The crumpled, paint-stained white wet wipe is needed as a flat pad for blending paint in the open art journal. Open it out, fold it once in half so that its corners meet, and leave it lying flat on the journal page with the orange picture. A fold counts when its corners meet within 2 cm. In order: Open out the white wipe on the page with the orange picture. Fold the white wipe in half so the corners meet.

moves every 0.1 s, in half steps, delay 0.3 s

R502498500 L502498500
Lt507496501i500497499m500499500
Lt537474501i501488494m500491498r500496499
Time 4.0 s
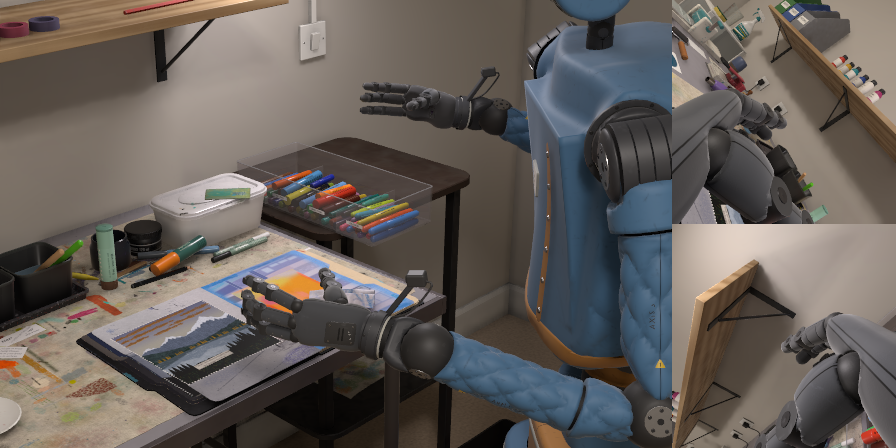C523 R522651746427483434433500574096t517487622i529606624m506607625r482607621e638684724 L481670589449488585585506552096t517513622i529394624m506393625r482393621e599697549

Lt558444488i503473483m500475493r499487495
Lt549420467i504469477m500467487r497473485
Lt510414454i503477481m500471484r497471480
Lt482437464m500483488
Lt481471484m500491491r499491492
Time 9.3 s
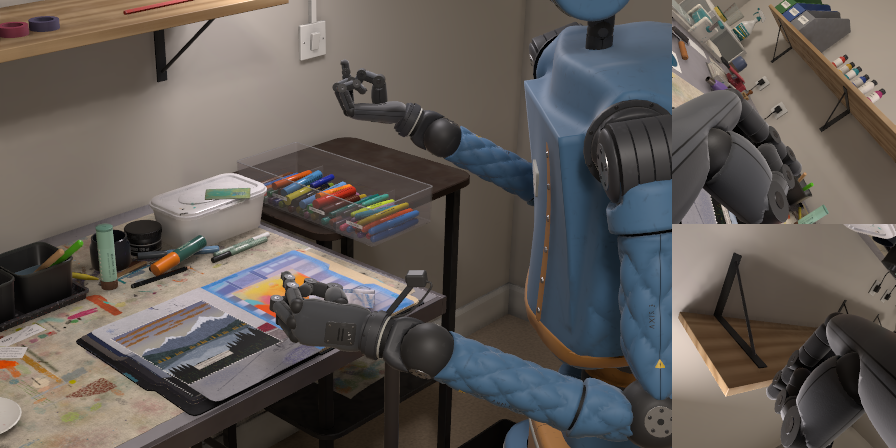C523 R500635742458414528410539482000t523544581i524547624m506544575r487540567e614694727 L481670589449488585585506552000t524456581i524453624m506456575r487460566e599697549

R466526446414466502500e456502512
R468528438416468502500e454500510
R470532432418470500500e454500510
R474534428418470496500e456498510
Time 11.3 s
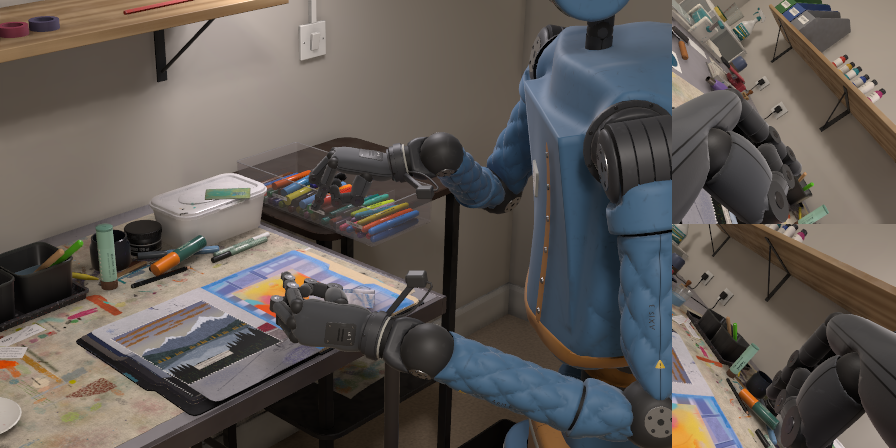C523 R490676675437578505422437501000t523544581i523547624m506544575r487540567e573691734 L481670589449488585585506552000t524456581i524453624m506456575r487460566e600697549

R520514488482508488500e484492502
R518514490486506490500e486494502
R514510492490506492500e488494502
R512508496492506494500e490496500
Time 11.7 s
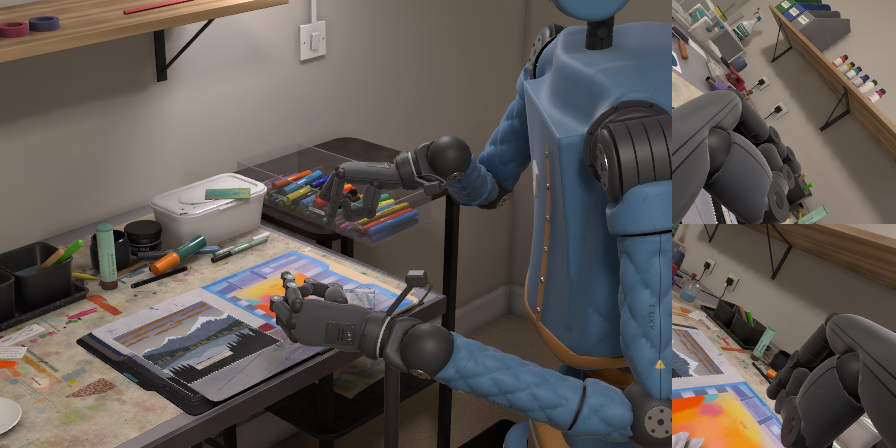C523 R495680670445583493417446514000t523544581i523547624m506544575r487540567e569690735 L481670589449488585585506552000t524456581i524453624m506456575r487460566e600697549

R510504496494504496500e494496502
R506502498496502496500e496498502
hold
hold
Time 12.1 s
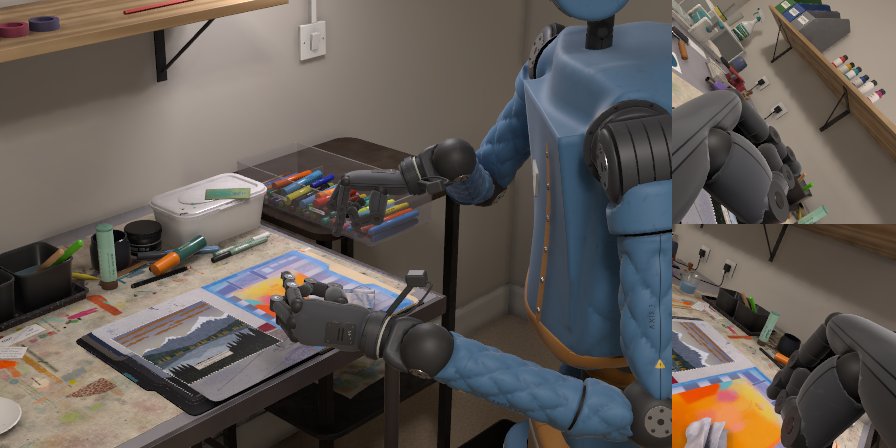C523 R498684668450586487414454524000t523544581i523547624m506544575r487540567e566689735 L481670589449488585585506552000t524456581i524453624m506456575r487460566e600697549

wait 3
R504496500
hold
R504496500
hold
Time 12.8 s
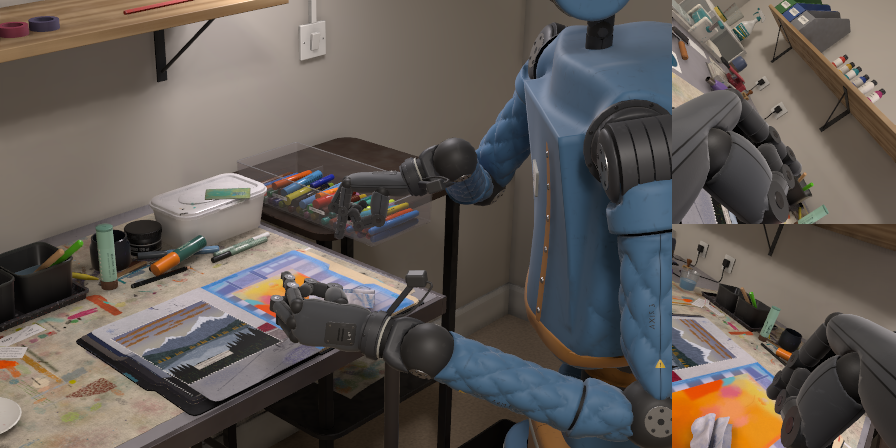C523 R499685667452587486414457526000t523544581i523547624m506544575r487540567e566688735 L481670589449488585585506552000t524456581i524453624m506456575r487460566e600697549

hold
R502502500 L506494526488504506500
R502508500 L508492552476510510500
R502512502 L510492562472512512500
R500512502 L512496562470512512500
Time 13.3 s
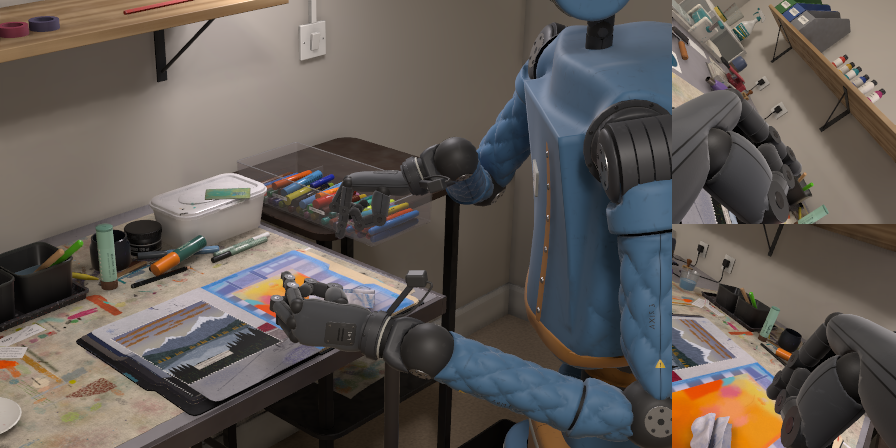C523 R500684667452587486414457526000t523544581i523547624m506544575r487540567e566688735 L481670589449488585585506552000t524456581i524453624m506456575r487460566e600697549

R502510500 L514500562468512512500
R502508500 L516502564468512512500
R502508500 L516504562470512512500
R502510500 L516510560470512512500
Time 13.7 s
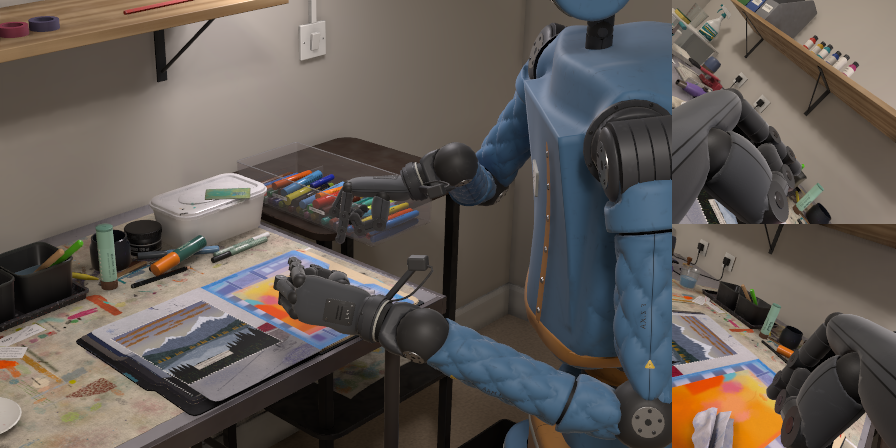C523 R500687667452587486414457526000t523544581i523547624m506544575r487540567e568689736 L482670600456500590588520543000t524456581i524453624m506456575r487460566e596697548

R502510500 L516512558470512512500
R502510500 L518514556470512512500
R502510500 L518518554470512512500
R502510500 L518520552468514512500
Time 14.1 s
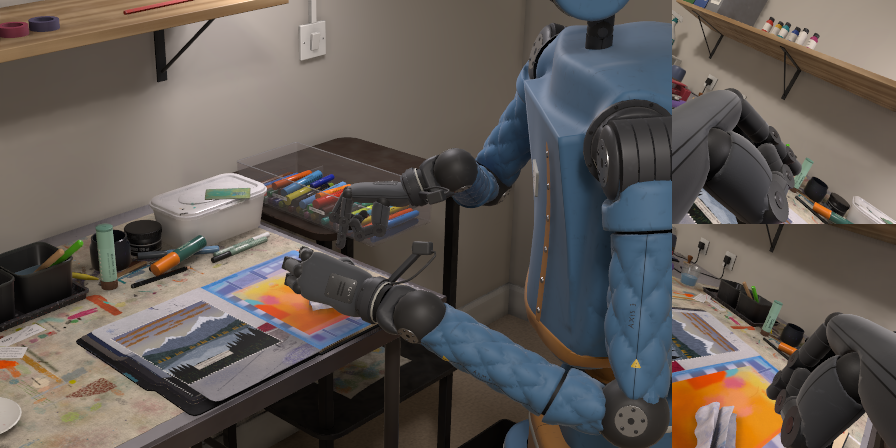C523 R500689667452587486414457526000t523544581i523547624m506544575r487540567e569689736 L486673616464520591588539527000t524456581i524453624m506456575r487460566e592697549

R502510500 L518524550468514512500
R502510500 L518526548470512512500
R502510500 L518528546470512512500
R502510500 L520530544470512512500
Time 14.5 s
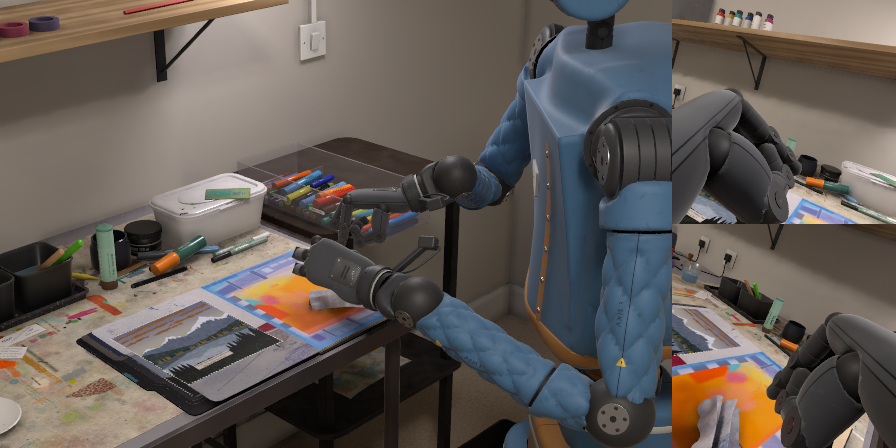C523 R500692667452587486414457526000t523544581i523547624m506544575r487540567e571689737 L490678628470539587586551507000t524456581i524453624m506456575r487460566e587697550

R502510500 L520532540470512512500
R502510500e498496506 L518534538468512512500
R502510500 L518536536468512512500
R500508500 L518536534470512512500
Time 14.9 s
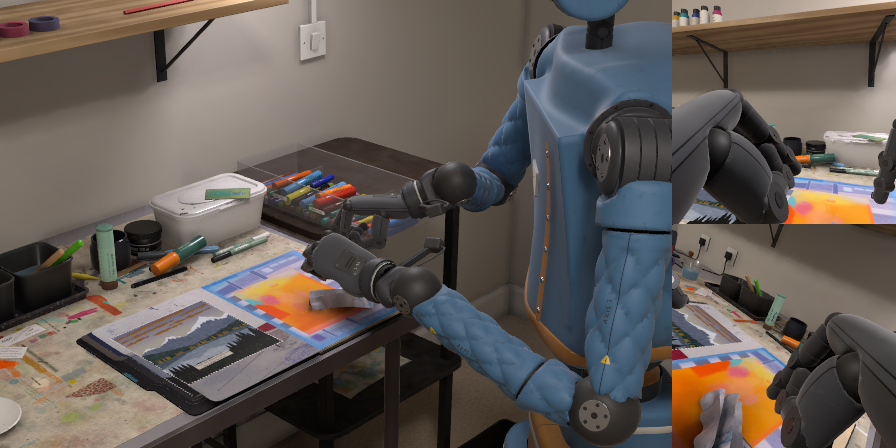C523 R500695667452587486414457526000t523544581i523547624m506544575r487540567e572689737 L493684637473554580581558489000t524456581i524453624m506456575r487460566e583697551

R502508498 L518536528472512512500
R502508500 L516534522474510510500
R502504500 L510520512484506506500
hold
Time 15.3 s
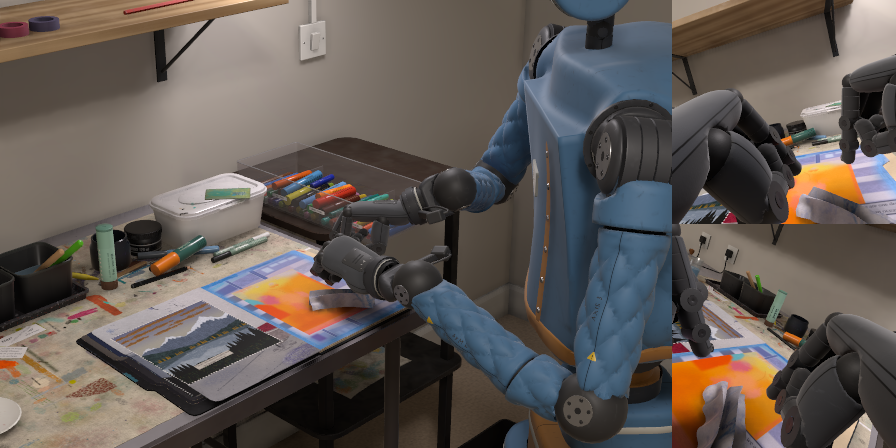C523 R500698667452587486414457526000t523544581i523547624m506544575r487540567e572689738 L497693645473569568573560468000t524456581i524453624m506456575r487460566e580697553

L502498500
hold
hold
hold
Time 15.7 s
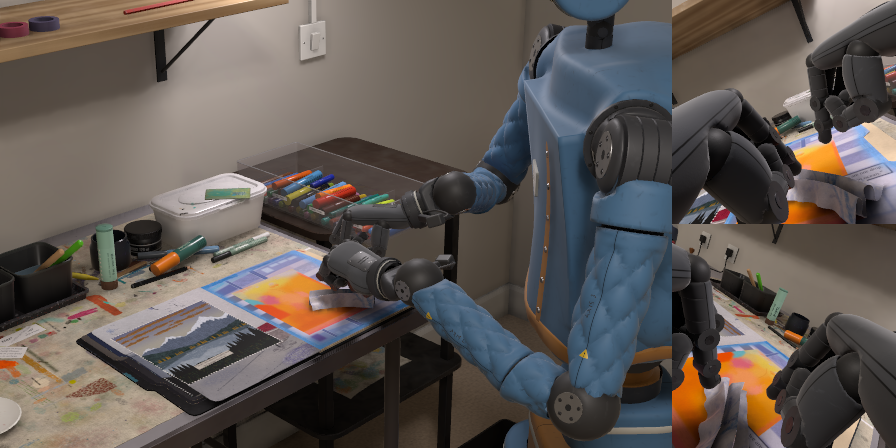C523 R500699667452587486414457526000t523544581i523547624m506544575r487540567e573689738 L499700649473577558567558455000t524456581i524453624m506456575r487460566e578697554

L502496500
L504494500
hold
L502496500
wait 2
R504510492 L502510506
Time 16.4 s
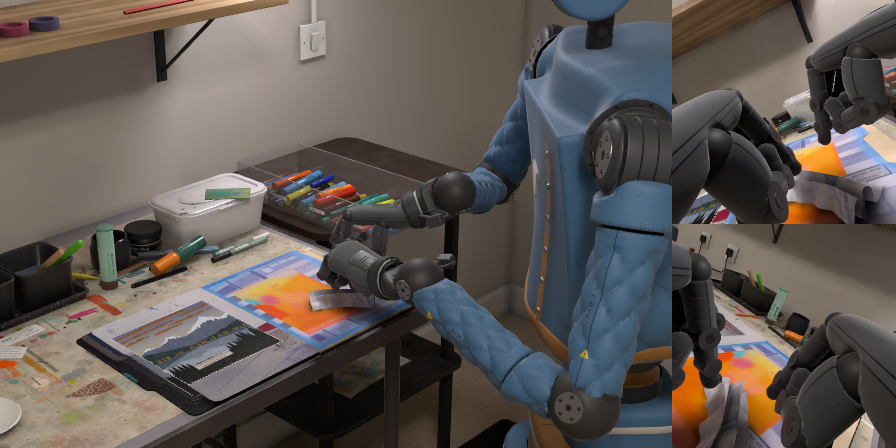C523 R500699667452587486414457526000t523544581i523547624m506544575r487540567e573689738 L499699649473577558567558455000t524456581i524453624m506456575r487460566e578697554

R504522486 L502522510
R506528486 L502530512
R504530488 L502532512
R504528490 L502530508
R504524494 L502526504
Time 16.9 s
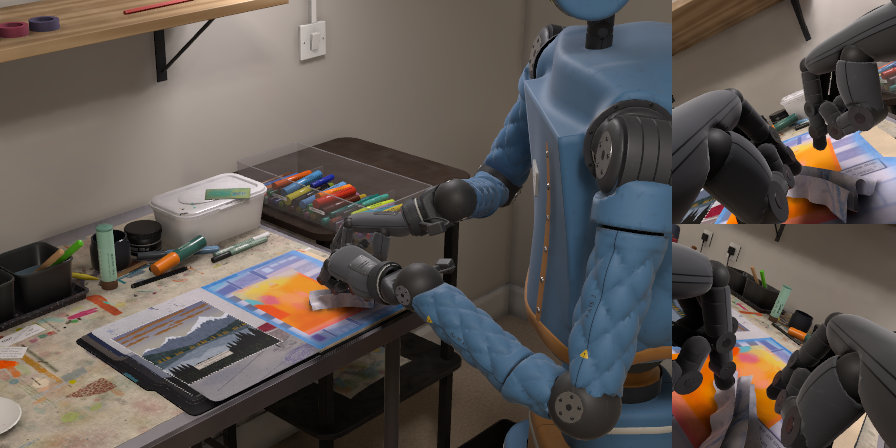C523 R500703666452587486414457526000t523544581i523547624m506544575r487540567e574690737 L499703650473577558567558455000t524456581i524453624m506456575r487460566e578697555

R502520496 L502518502
R502514496 L502512500
hold
hold
